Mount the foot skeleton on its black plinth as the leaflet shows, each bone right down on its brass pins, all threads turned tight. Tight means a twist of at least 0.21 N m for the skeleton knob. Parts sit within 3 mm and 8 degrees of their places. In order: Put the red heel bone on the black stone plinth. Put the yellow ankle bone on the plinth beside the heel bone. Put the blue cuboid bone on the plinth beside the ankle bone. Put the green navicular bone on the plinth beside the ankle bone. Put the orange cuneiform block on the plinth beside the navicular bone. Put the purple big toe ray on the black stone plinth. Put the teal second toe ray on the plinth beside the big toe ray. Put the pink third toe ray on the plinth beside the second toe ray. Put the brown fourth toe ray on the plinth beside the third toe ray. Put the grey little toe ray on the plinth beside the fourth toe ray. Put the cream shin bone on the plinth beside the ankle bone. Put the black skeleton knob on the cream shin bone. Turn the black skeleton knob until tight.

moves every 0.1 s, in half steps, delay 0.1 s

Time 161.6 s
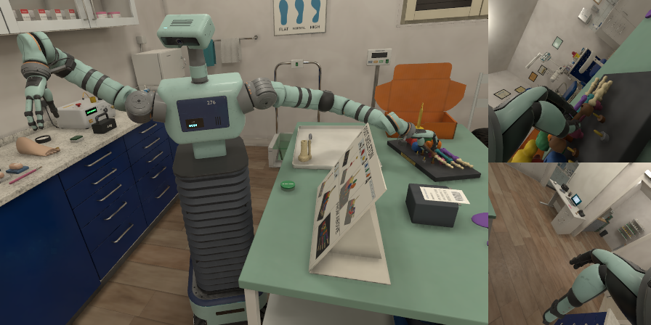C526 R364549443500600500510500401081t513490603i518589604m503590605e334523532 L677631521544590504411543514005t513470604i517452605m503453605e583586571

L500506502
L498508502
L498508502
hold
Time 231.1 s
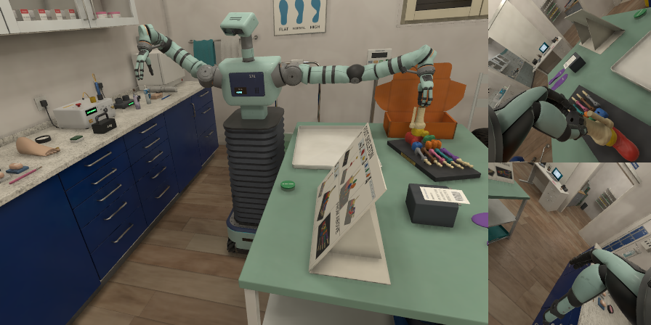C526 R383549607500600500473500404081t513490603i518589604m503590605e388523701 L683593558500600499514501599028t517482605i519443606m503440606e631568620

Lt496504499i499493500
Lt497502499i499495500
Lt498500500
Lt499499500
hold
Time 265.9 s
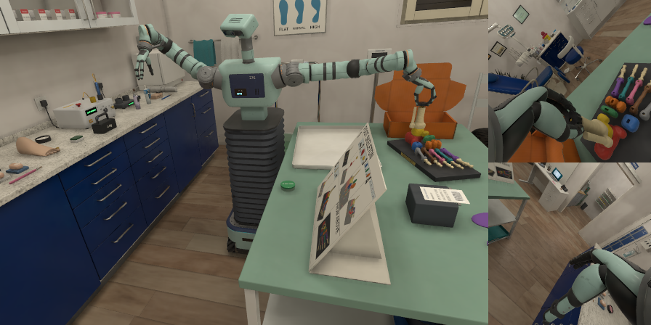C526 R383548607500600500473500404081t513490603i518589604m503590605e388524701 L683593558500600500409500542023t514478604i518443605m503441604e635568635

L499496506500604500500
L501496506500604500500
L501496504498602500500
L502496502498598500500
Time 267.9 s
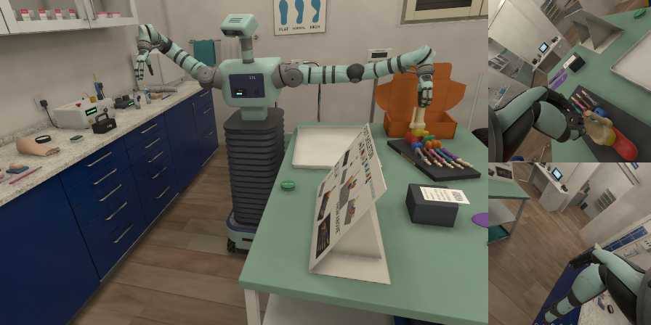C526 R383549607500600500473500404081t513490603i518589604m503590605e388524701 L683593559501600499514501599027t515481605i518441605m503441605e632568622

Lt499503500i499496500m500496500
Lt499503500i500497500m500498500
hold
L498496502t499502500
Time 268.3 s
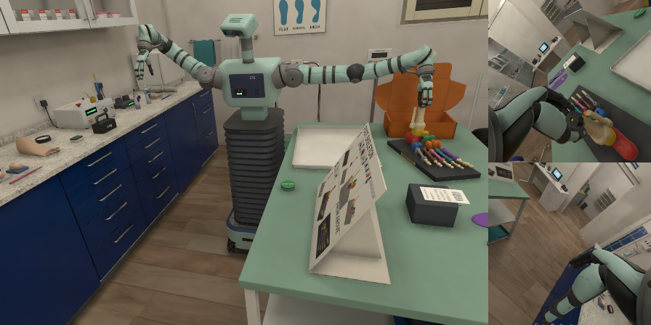C526 R383549607500600500473500404081t513490603i518589604m503590605e388524701 L683593558501600499514501599034t515484605i518438605m503437605e632568622

Li500499500
Lt499500500m500499500
L499496504500496500500t499500500
L500498502500470500500
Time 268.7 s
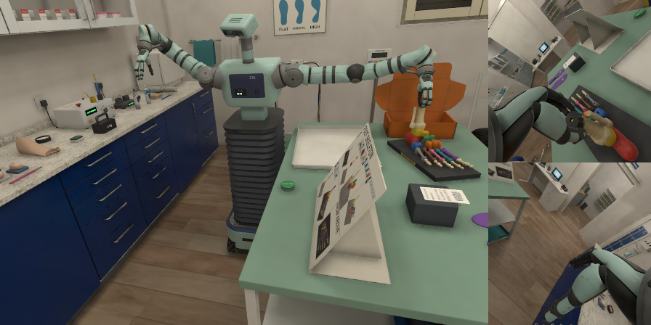C526 R383549607500600500473500404081t513490603i518589604m503590605e388524701 L683593558500600499514501599035t514485605i518437605m503437605e632568622

L500496502500440500500t499500500
L499494504500418502500
L500496502498406502500
L498496500498402500500
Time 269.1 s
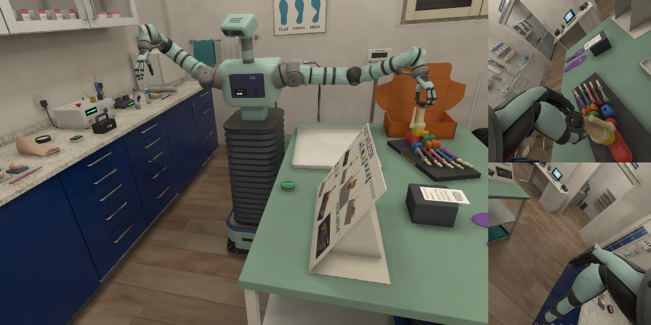C526 R383548607500600500473500404081t513490603i518589604m503590605e388524701 L683593558500600500465500594036t513485605i518437605m503436605e635574633

L498496500498400500500
L498496500498398502500
L500496500498398502500
L500496500500400500500
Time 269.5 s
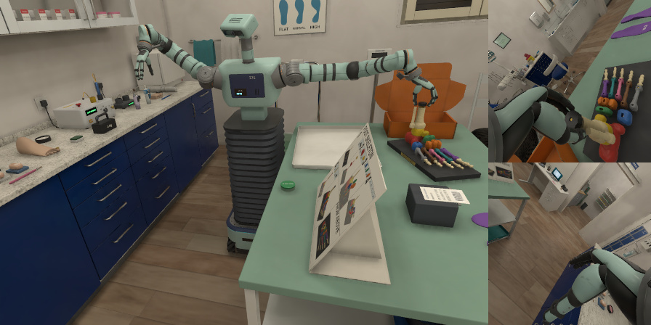C526 R383549607500600500473500404081t513490603i518589604m503590605e388524701 L683593558500600500410500543036t513485605i518437605m503436605e636568637

L500496500500402500500t500496500i500502500m500502500
L498496502500412500500t500494500i500505500m500504500
L499492504500428500500m500504500
L503488505498456500500t500495500i500505500m500504500
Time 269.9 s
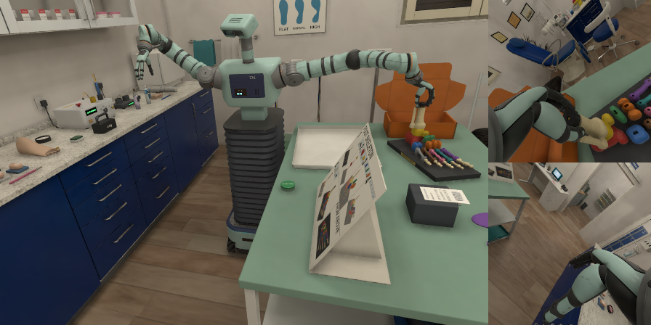C526 R383549607500600500473500404081t513490603i518589604m503590605e388524701 L683595558499600500403500475030t513481605i518439605m503438605e630552623

Lt500495500i500499500m500499500
Lt500496499i500501500m501500500
L499496506500506500500t500491497i500505498m500502499
L497498503502532500500t501486496i499510498m500505499e545564553
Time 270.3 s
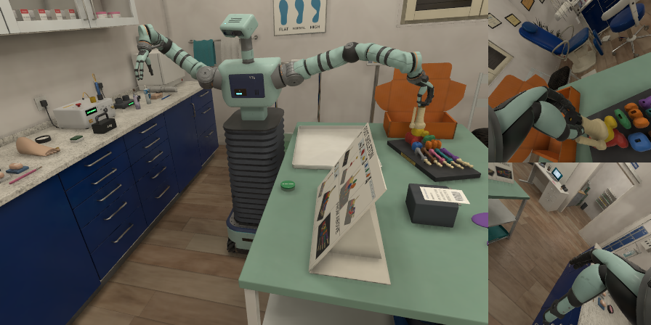C526 R383549607500600500473500404081t513490603i518589604m503590605e388524701 L683593558500600499407500463027t513479605i518440605m504439605e623543614

L498500502500560500500t501486496
L499496504498580500500i499510498m500505499
L499496506498594500500t500487497
L499496504498600498500
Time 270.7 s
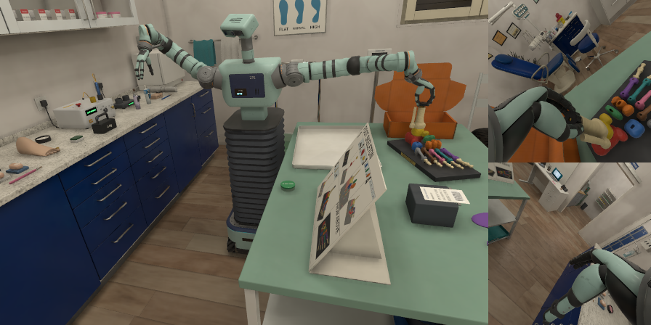C526 R383548607500600500473500404081t513490603i518589604m503590605e388524701 L683593558499600500401499511024t514477604i517442605m503440605e633560628

L499496504498602498500t499487496
L499496504500604500500
L501496504500602500500
L501496504498602500500
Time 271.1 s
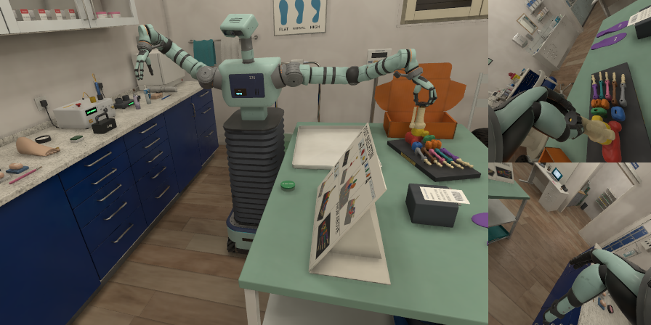C526 R383549607500600500473500404081t513490603i518589604m503590605e388524701 L682593558500600500444500583024t514478604i517443605m503441605e635575636

L501496504498600498500
L502496502498590498500
L502496500500574500500t498485496m501503499
L502494500500542500500
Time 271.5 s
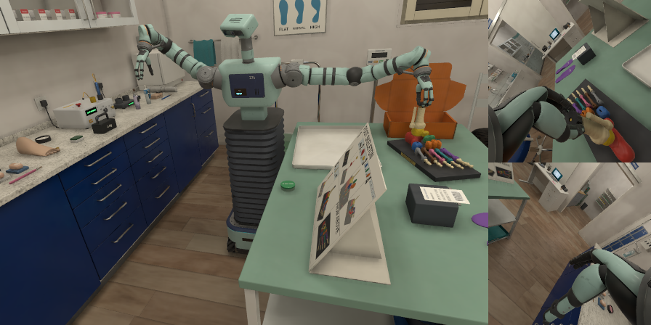C526 R383549607500600500473500404081t513490603i518589604m503590605e388524701 L682593559500600500502500600024t515479604i517443605m503441605e634573628

L502494500498514500500
hold
Lt497485496i500507498
L500498502
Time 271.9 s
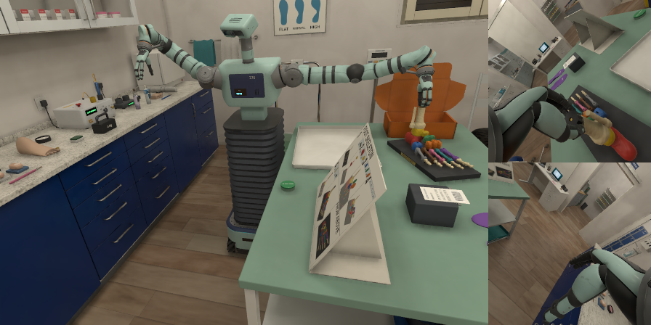C526 R383549607500600500473500404081t513490603i518589604m503590605e388524701 L682593559500600499514501599024t514479604i518443605m504441605e632568622

hold
hold
L502496500
L500498500
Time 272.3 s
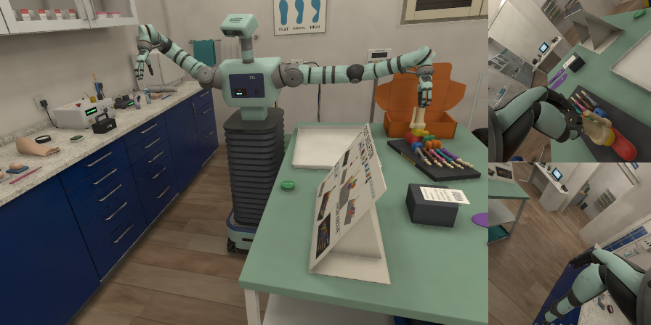C526 R383549607500600500473500404081t513490603i518589604m503590605e388524701 L682593559500600499514501599024t513479604i518443605m504441605e632569623

hold
hold
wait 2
L502496500t499493499i500503500m500501500
L502494500t500501500i500499500m500499500
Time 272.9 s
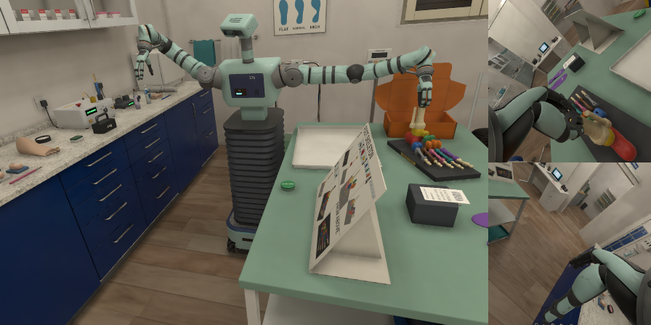C526 R383549607500600500473500404081t513490603i518589604m503590605e388524701 L682593559500600499514501599025t513479604i518443605m504441605e632569623

hold
Lt500501500i500498500m500498500
Lt500501500i500498500m500497500
Lt499502500i500497500m500496500
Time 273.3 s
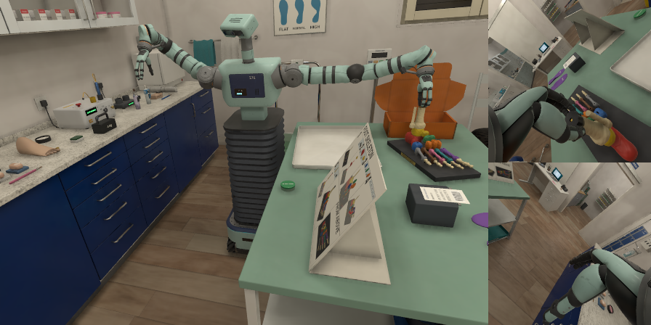C526 R383549607500600500473500404081t513490603i518589604m503590605e388524701 L682593559500600499514501599029t514482605i518441605m504439605e632568622

Lt499503500m500498500
Li500498500
hold
Li500498500
Li499498500
hold
L500496502500482500500
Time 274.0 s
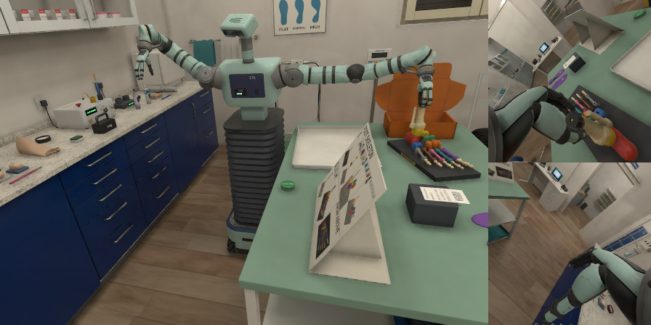C526 R383549607500600500473500404081t513490603i518589604m503590605e388524701 L683593559500600499514501599035t513485605i518437605m504437605e632568622

L500496502500452500500
L500494502500426500500
L500494502500410500500
L498496502498402500500
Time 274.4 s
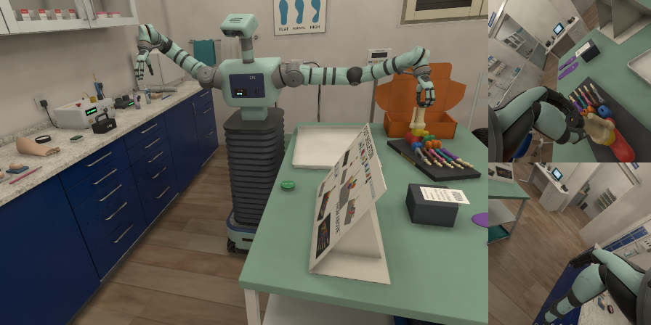C526 R383548607500600500473500404081t513490603i518589604m503590605e388524701 L683593558500600500481500598036t513485605i517437605m504437605e635573632

L498496500498400502500
L498496500498400502500
L498496500498398500500
L500496500498398500500
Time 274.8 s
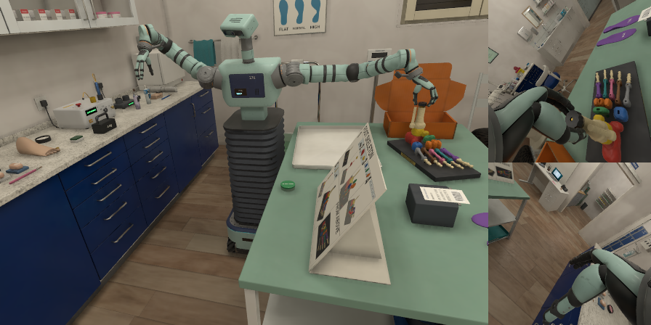C526 R383549607500600500473500404081t513490603i518589604m503590605e388524701 L683593558500600500419500558036t513485605i517437605m504437605e636569638

L500496500500400502500t500498499
L500496500500410502500t500494499i500504500m500504500
L500494502500424500500
L501490504498444498500t500496500i500504500m500504500
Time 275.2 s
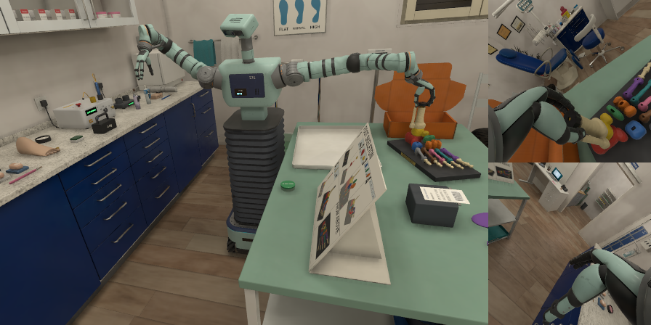C526 R383549607500600500473500404081t513490603i518589604m503590605e388524701 L683594558499600500402499481030t513482604i517439605m504438605e628549620

L501486506498472498500t500497500i500504500m500499500
Lt500502500i500504500m500499500
Lt500499500i500501500m500501500
L499498506502514500500t500493499i500505499m500504500
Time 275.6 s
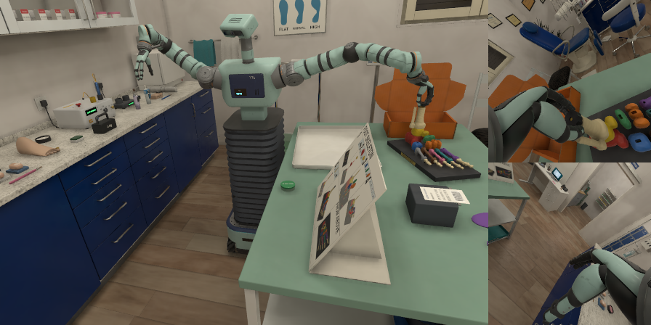C526 R383549607500600500473500404081t513490603i518589604m503590605e388524701 L683593558500600499407500463029t513481604i518441606m504438605e624543615

L497500503502540500500t501490498i500506498m500505499e552580559
L496500499498562500500t500488497i500507498
L499496504498582500500i499509497m500505498
L499496504498596500500t501489497i499509498
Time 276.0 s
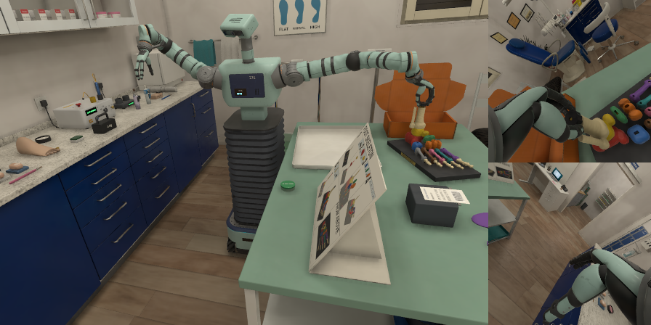C526 R383548607500600500473500404081t513490603i518589604m503590605e388524701 L683593558500600500401500489025t513478604i518441605m503440605e632556625

L499496504498600498500
L499496504498602498500t501488497
L499496504500602500500
L499496504500602500500
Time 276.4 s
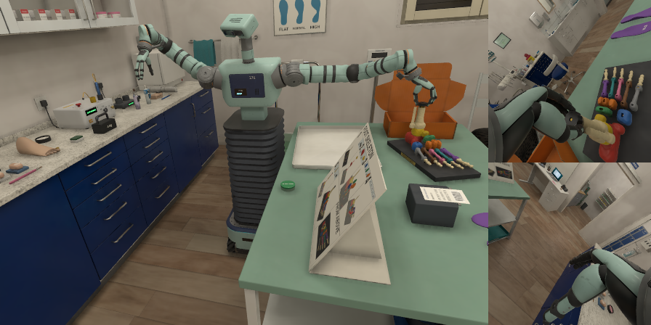C526 R383549607500600500473500404081t513490603i518589604m503590605e388524701 L683593558500600500420500560024t514479604i517443605m503441605e635572637

L499496504498600500500
L500496502498596500500
L500496502500586498500
L500496502500568498500t498487496i500507498
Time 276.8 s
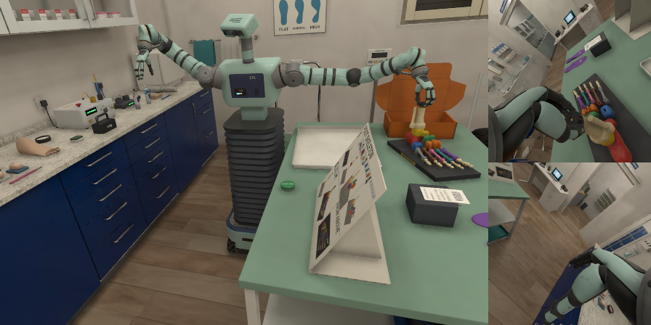C526 R383548607500600500473500404081t513490603i518589604m503590605e388524701 L683593559500600499491501600024t515479604i517443605m503442604e634572628

L500494502500536500500
L500494502500510500500
hold
hold
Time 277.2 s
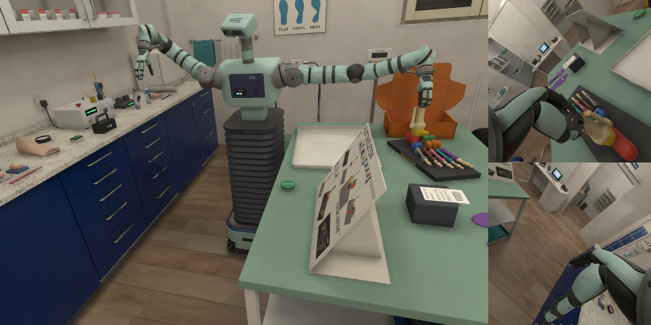C526 R383549607500600500473500404081t513490603i518589604m503590605e388524701 L683593559500600499514501599024t514479604i518443605m503442604e632568622

L500496502t498491498i500504499m501502500
L498498502t500498500i500501500m500501500
Lt500501500i500499500m500499500
L498500502t500501500m500499500
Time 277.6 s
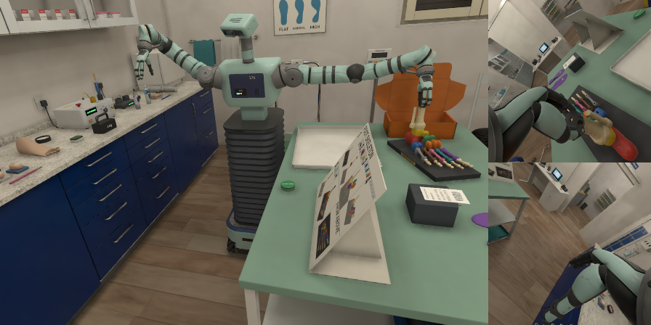C526 R383548607500600500473500404081t513490603i518589604m503590605e388524701 L682593559500600499515501599025t514480604i518443605m503442605e632568622

Lt500502500i500498500m500498500
L500500502500496500500t500502500i500497500m500497500
L500498500500472500500t500505500i500494500m500495500
L500496502500442500500t499505500
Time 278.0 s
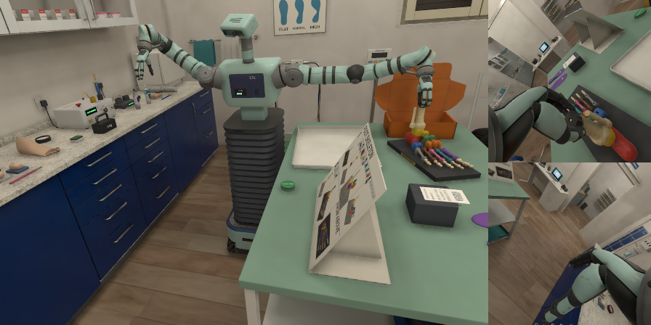C526 R383549607500600500473500404081t513490603i518589604m503590605e388524701 L682594558500600499513501599030t514483604i518440605m503439605e632569623

L499496504500422500500t499504500i500496500m500497500
L497496503498410500500t499502500
L498496502498404502500t499500500
L498496500498404502500
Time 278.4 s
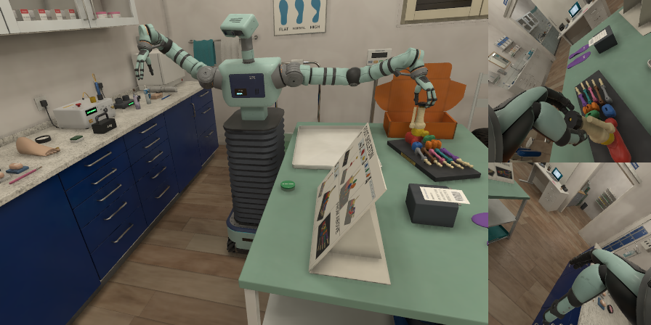C526 R383548607500600500473500404081t513490603i518589604m503590605e388524701 L683594558501600500458500591040t513487604i518435605m503435605e635575636

L498496498498404500500
L500496500498404500500
L500496500500402502500
L500496500500404502500
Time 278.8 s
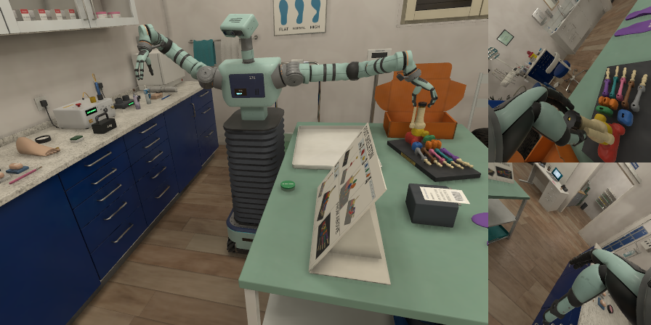C526 R383549607500600500473500404081t513490603i518589604m503590605e388524701 L683594558501600500408501540039t513487604i518435605m503435605e635567636

L500494502500416500500
L500494502498432500500
L501490504498460500500
hold
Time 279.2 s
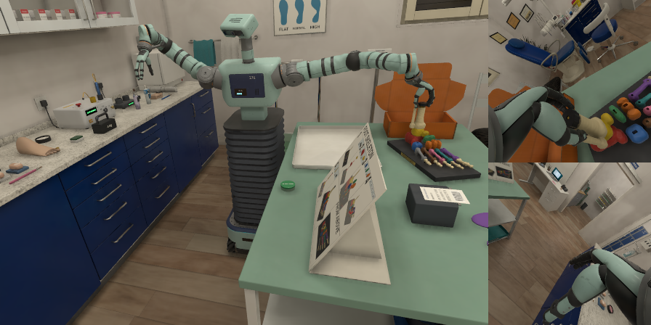C526 R383549607500600500473500404081t513490603i518589604m503590605e388524701 L683595558500600500403500477039t513487604i518435605m503435605e630552622

L501496504500498500500
hold
hold
L498496502
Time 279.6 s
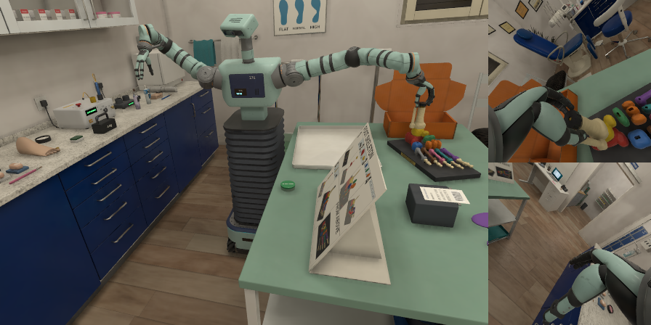C526 R383548607500600500473500404081t513490603i518589604m503590605e388524701 L683594558500600499404500471039t513487604i518435605m503435605e628549619

hold
Lt500495500i500505500m500504500
hold
Lt500495500m500504500
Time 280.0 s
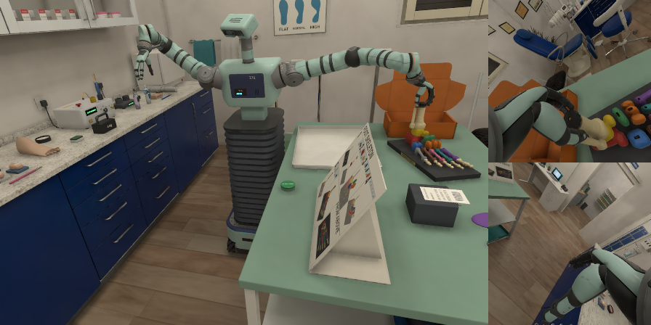C526 R383549607500600500473500404081t513490603i518589604m503590605e388524701 L683594558500600499404500471038t513486604i518436605m503436605e628549619

Lt500496500i500504500m500504500
Lt500496500i500504500m500504500
Lt500496500i500504500m500499500
Lt500496500i500499500
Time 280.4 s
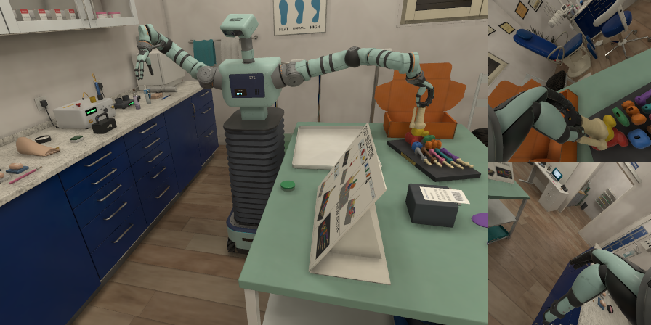C526 R383548607500600500473500404081t513490603i518589604m503590605e388524701 L683594558500600499404500471027t513480605i518442605m503440605e628549619

Lt500494498i499504499m500503499
Lt502481494i499513496m501508498
Lt503469487i499522492m501513496
Lt504467485i499524491m501513496
Lm500513496
hold
